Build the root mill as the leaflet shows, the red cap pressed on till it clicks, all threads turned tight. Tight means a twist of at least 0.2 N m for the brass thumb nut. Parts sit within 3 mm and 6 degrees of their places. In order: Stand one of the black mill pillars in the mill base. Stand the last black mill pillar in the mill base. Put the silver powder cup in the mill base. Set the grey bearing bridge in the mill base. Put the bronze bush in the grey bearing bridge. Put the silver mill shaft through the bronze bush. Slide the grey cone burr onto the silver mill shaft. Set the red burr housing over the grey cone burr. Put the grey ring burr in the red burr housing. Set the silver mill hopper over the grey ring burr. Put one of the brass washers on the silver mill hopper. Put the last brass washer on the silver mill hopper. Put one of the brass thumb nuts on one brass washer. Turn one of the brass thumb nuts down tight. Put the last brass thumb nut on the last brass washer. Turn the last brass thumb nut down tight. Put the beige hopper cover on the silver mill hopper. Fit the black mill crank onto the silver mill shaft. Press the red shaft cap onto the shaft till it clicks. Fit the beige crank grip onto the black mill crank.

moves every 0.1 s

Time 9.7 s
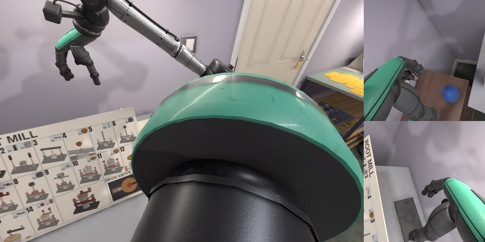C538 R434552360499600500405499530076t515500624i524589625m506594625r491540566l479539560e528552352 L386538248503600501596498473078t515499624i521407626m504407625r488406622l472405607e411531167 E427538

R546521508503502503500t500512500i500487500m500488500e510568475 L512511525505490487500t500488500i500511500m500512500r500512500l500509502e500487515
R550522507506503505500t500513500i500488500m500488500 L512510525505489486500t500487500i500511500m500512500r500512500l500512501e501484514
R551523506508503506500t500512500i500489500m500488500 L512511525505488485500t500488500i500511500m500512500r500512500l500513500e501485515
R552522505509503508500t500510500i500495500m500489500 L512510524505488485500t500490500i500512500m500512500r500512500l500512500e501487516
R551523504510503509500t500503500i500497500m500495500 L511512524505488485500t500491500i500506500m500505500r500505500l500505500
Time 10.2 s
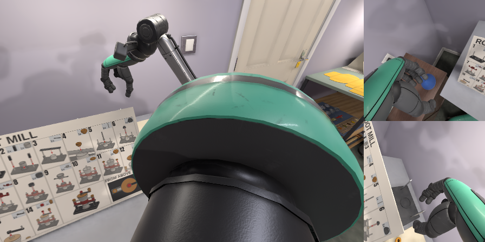C538 R459564364488599510407485534039t515519624i524572625m506574625r491540566l479539560e536585333 L393544261527596513596474491041t515481625i521426626m504426625r488426622l473424609e412525174 E427538

R551521505511503510500t500502500m500496500 L511509525505489486500t500498500i500505500m500505500r500504500l500504500
R551523504510503509500t500499500m500499500 L512512525505489486500t500497500
R552523504509503508500t500506499i500496499m500496499r499500499l500500499 L512512525505489486500t500498499i500504499
R551522503507503507500t500503500i500499500m501499500r499500500l500499500 L512512525505488485500t500499500i500501500
R550522503504503505500t500505500i500498500m500498500l500500499 L512512525505488485500t500499500e501507517
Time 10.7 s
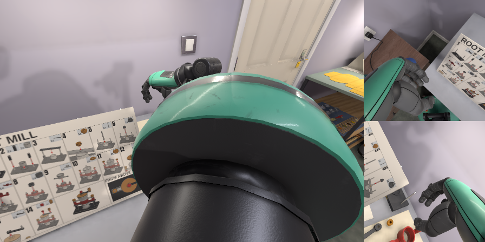C538 R485575367473592528414464536030t515524624i524569625m506569625r490540565l479539559e543603300 L400549275546584528587450507030t515476624i521432625m504431625r488430622l472428609e412529185 E427538

R549522503501503502500t500500501i500502500m500501500r500500501l500500501 L512512525505489486500e502501511
R549522504498503500500t500499500m500501500 L512512525505489486500e502503510
R549521503495503497500 L512511525506488486500e502508511
R549523503493503495500 L513515525505488485500e502515512
R548521503491503493500 L513512525505488485500
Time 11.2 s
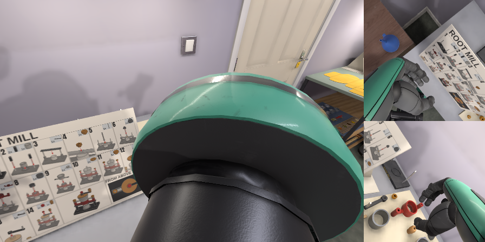C538 R511587368476594525415467542032t515523624i524570625m506570625r490540566l478539560e546604287 L406556289558567546568429517030t515476624i521431626m504431625r488430622l472428609e413533192 E427538

R548523503489503491500 L513514525505489485500
R548523503489503490500 L512512525505489486500
R547524502489503489500 L513512525505488486500
R547525502489503490500 L514512525505488486500
R547526502491503491500 L514513525505488485500
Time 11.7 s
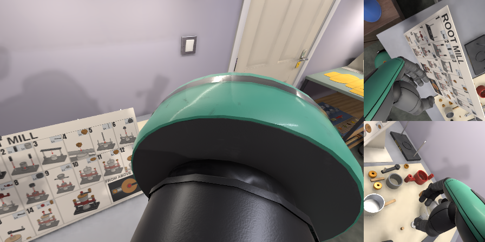C538 R536600368493599507414490551032t515523624i524570625m506570625r490540566l478539560e557598286 L413562303562546563543412522030t515476624i521431626m504431625r488430622l472428609e415541198 E427538

R546528502494504493500 L513513525506489485500
R542531501496503495500 L513513525506489485500
R536532501498502498500e503500494 L514512525505488486500
R529531501499501499500e500503495 L514512525504489486500e505516508
R517525500 L515513526504490488500e505510509
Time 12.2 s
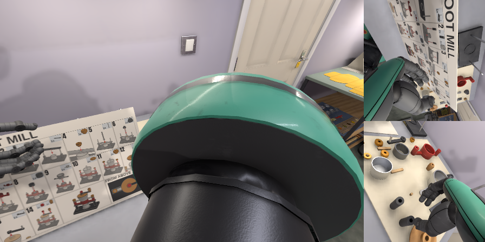C538 R557615369499600500416499554032t515523624i524570625m506570625r490540566l478539560e561595284 L421567316557524579514403520030t515476624i521431626m504431625r488430622l472428609e418550204 E427538

R507516500 L513511524503493491500e505502509
L511508520502496495500e503492509
L507506513e502491508
L503503506e501494504
R499500500
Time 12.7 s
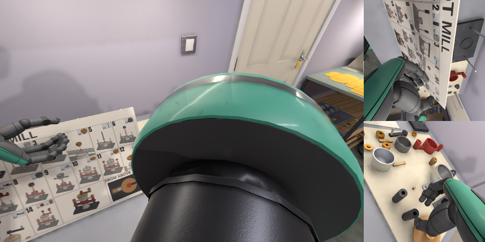C538 R558620368500600500416500554032t515523624i524570625m506570625r490540566l478539560e561596283 L425571325553517583504402517030t515476624i521431626m504431625r488430622l472428609e419549208 E427538

hold
hold
L500500500
hold
R501502499
R501505499
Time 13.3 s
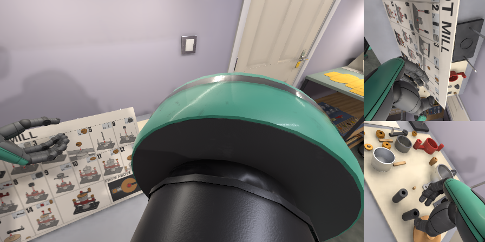C538 R558620368500600500416500554032t515523624i524570625m506570625r490540566l478539560e560596282 L425571326553517583505402517030t515476624i521431626m504431625r488430622l472428609e419549208 E427538

R501510498
R501514498
R500515499
R500512500
R500506500
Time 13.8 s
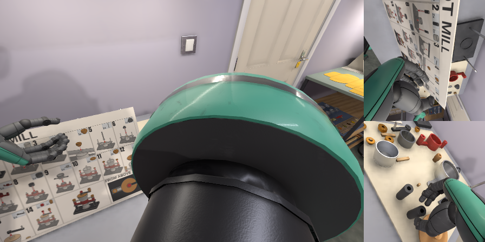C538 R559627368500600500416500554032t515523624i524570625m506570625r490540566l478539560e559597281 L425571326553517583505402517030t515476624i521431626m504431625r488430622l472428609e419549208 E427538

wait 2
Rt500501500m500499500
Rt500505500i500497500m500495500
hold
Rt500504500i500497500m500495500
Rt500504500i500497500m500495500
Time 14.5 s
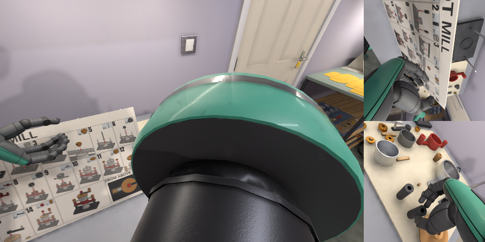C538 R559627368500600500416500554024t515528624i524568625m506565625r490540566l478539560e559597281 L425571326553517583505402517030t515476624i521431626m504431625r488430622l472428609e419549208 E427538

Rt500504500i500497500m500495500
Rt500504500i500497500m500495500
Rt500499500i500496500m500495500
Rm500501500
Ri500496501
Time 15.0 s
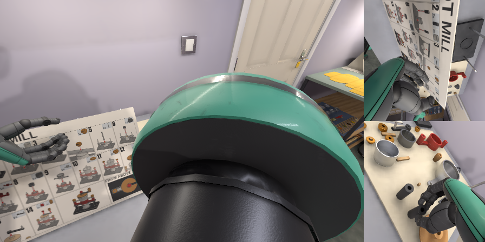C538 R559627368500600500416500554017t515529625i524562625m506559626r490540566l478539560e559597281 L425571326553517583505402517030t515476624i521431626m504431625r488430622l472428609e419549208 E427538

Ri500496501m500502500
Ri500495500
Rt500504499i499498499m500498499r500500499l501500499
Rt500508498i499498498m500496498r500500497l501500497
hold
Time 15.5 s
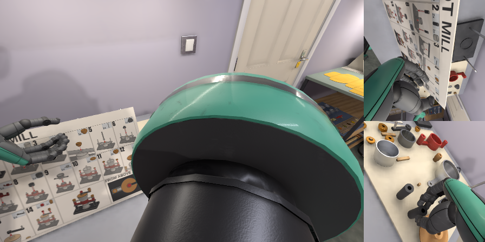C538 R559627368500600500416500554016t515530624i524560625m506561625r490540565l479539559e559597281 L425571326553517583505402517030t515476624i521431626m504431625r488430622l472428609e419549208 E427538

Rt501507499i499497499r500500497l501500497
Rt501508498i499496499m500496499r500500497l501500497
Rt501509498r500500497
Rr500500497l500500498
Rm500495498r500501497l500500498
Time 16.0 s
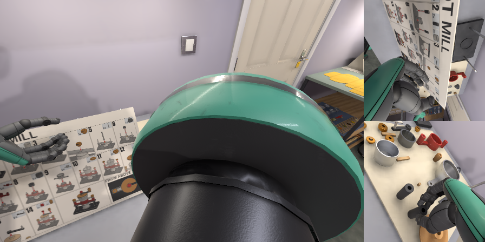C538 R559627368500600500416500554014t515531624i523560625m506561625r490540560l479539555e559597281 L425571326553517583505402517030t515476624i521431626m504431625r488430622l472428609e419549208 E427538

Rl500501498
hold
Rr500501498l500501499
R500498500
R500495500500501500500
R500491500r500501499l500501499
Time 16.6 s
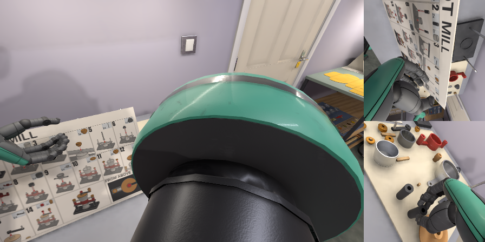C538 R559626368500600500416500555014t515531624i523560625m507560625r490541557l478540552e559597281 L425571326553517583505402517030t515476624i521431626m504431625r488430622l472428609e419549208 E427538

R500487499
R500487499
R500490500t500510497r499501499
Rt501511496i499495498m499494497
R500497500t501513496i499494498m499493497
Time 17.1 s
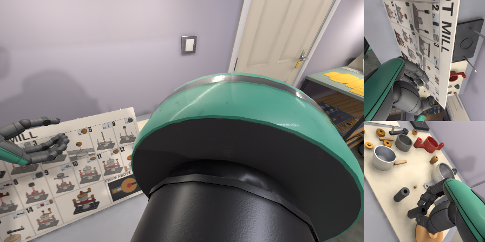C538 R559622368500600500417500555014t515531624i523560625m506560625r490543556l478541551e560596281 L425571326553517583505402517030t515476624i521431626m504431625r488430622l472428609e419549208 E427538

hold
hold
R498494500
R494487501
R484479504
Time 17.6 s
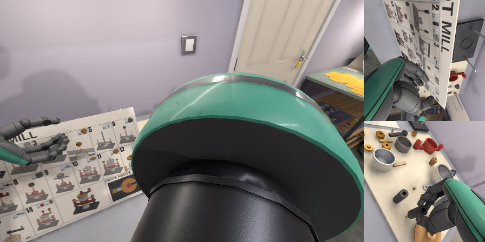C538 R558619368500600500417500555013t515532624i523560625m506560625r490543556l478541551e561596282 L425571326553517583505402517030t515476624i521431626m504431625r488430622l472428609e419549208 E427538

R473473508
R462472511500499500500
R455474512e493503521
R451477513
R449480513
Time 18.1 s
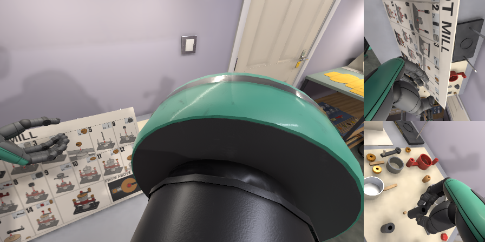C538 R539606374500600500416500555013t515532624i523560625m506560625r490543556l478541551e559596291 L425571326553517583505402517030t515476624i521431626m504431625r488430622l472428609e419549208 E427538

R449482513500499500500
R449483513
R449483513
R449484513
R449484513501499501500
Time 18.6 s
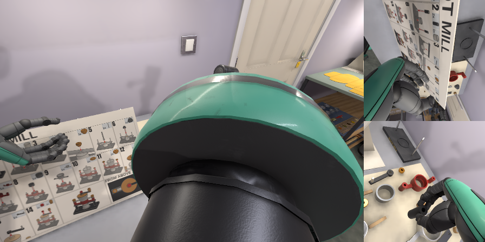C538 R512598381501600500416501554013t515532624i523560625m506560625r490543556l478541551e554595305 L425571326553517583505402517030t515476624i521431626m504431625r488430622l472428609e419549208 E427538

R449484513
R449483513
R449483513500500500500
R449482513t500512497m500493497
R449482513500499501500
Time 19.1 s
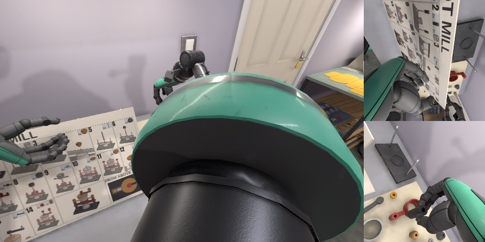C538 R486589388501600500415501553013t515532624i523560625m506560625r490543556l478541551e546589323 L425571326553517583505402517030t515476624i521431626m504431625r488430622l472428609e419549208 E427538

R450482513
R450483513
R449485513
R448487514
R447491514501499501500
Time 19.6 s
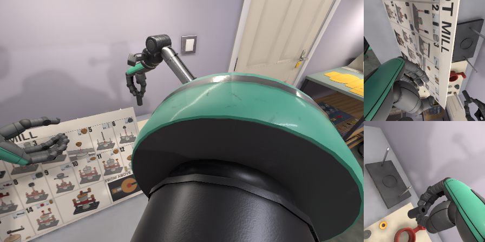C538 R459581395501600499415501552013t515531624i523560625m506560625r490543556l478541551e535577340 L425571326553517583505402517030t515476624i521431626m504431625r488430622l472428609e419549208 E427538

R448497514
R453506513
R461513512
R474515508
R487513503
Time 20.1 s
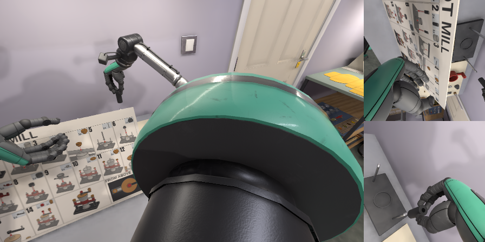C538 R438585402501600500414501551013t515531624i523560625m506560625r490543556l478541551e525566348 L425571326553517583505402517030t515476624i521431626m504431625r488430622l472428609e420549208 E427538

R495508500
hold
Ri500495499
R500500500500500500500
hold
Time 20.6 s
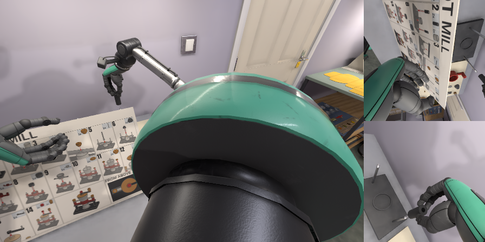C538 R436587402500600500414500551013t515532624i524560625m506560625r490543556l478541551e524567347 L425571326553517583505402517030t515476624i521431626m504431625r488430622l472428609e419549208 E427538

hold
hold
R501500499
R501501499
R501503499
R501504499
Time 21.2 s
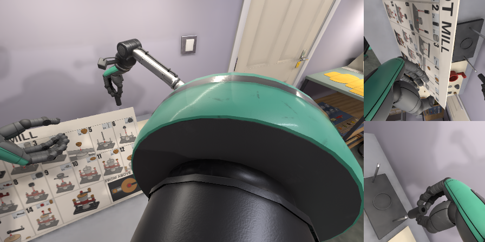C538 R437588402500600500414500551013t515532624i525560626m506560625r490543556l478541551e524568347 L425571326553517583505402517030t515476624i521431626m504431625r488430622l472428609e419549208 E427538

R502505499500500501500
R502505499
R501505499
R501505499
R501505499
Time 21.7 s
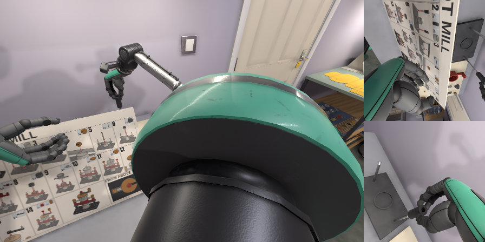C538 R437591402499600500414499551013t515532624i525560626m506560625r490543556l478541551e525570346 L425571326553517583505402517030t515476624i521431626m504431625r488430622l472428609e419549208 E427538

R500505499
R500504500
R500503500
R500501500
R500500499
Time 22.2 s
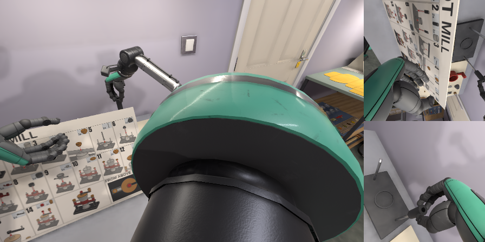C538 R437593401499600500414499551013t515532624i525560626m506560625r490543556l478541551e525571345 L425571325553517583505402517030t515476624i521431626m504431625r488430622l472428609e419549208 E427538

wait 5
R500498499
hold
hold
R500499500
hold
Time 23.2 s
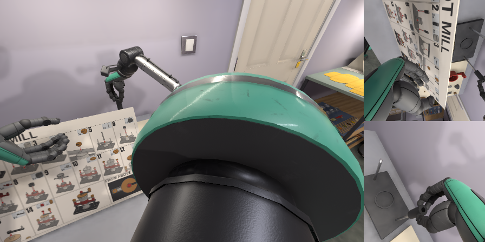C538 R437593401499600500414499551013t515532624i525560626m506560625r490543556l478541551e525571345 L425571326553517583505402517030t515476624i521431626m504431625r488430622l472428609e419549208 E427538

R500500499500500501500
R501500498501500501500
R502502497502500502500t502512496i498495498
R502504497503500501500
R501507499501500500500
